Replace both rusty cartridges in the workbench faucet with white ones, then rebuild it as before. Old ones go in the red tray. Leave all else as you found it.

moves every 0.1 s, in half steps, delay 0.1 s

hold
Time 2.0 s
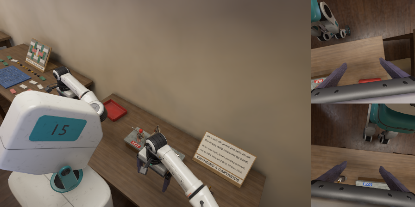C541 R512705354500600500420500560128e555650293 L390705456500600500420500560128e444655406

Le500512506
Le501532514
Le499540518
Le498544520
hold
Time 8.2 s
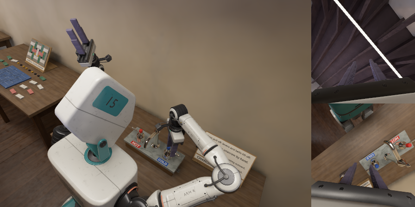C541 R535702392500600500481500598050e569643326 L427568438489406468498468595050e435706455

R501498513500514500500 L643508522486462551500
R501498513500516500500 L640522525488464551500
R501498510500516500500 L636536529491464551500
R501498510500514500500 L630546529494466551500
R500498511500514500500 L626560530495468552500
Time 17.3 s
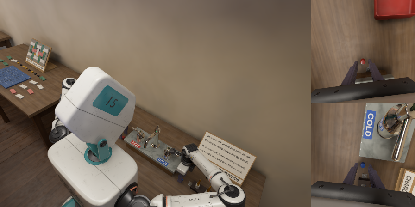C541 R557755385501600501557499582040e578664317 L464755457500600500557500582040e393664462

R500398500 L500400500e486458486
R497398503 L503400497e492462486
R489402514 L513404493e506464489
R477408528499500501503 L527410487499500501503e524460490
R464430549 L551428478e552458493
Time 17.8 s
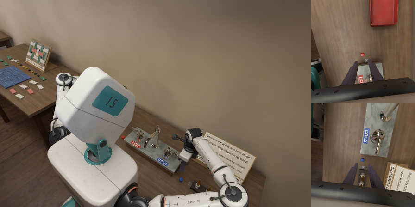C541 R556730386500600501557499582040e575654314 L465730456500600500557500582040e391653458

R450456569 L572452465e576462495
R443482579 L587478460e588472495
R440500582 L588500458e592482493
R443520576 L581520459501500499500
R453536563 L570534465
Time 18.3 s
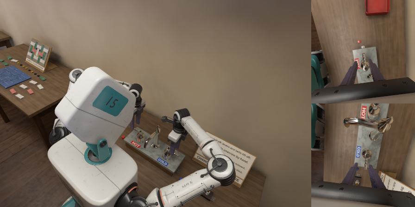C541 R541719407500600500557500582043e568646334 L487719445499600500557501582043e411644456

R473544538e484510544 L543542480
R491542511 L514542494
R500534500 L499534501
R501524499 L497526500
R501514499 L500514500
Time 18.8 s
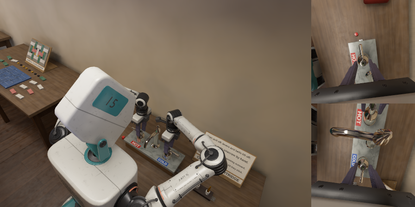C541 R536730413500600500557500582043e565648345 L494730442500600500557500582043e422648457

hold
hold
R500500500500500500460 L500500500500500500460
R500500500500500500460 L499500501500500500460
R500500500500500500460 L499500501500500500460
R500498500500500500469
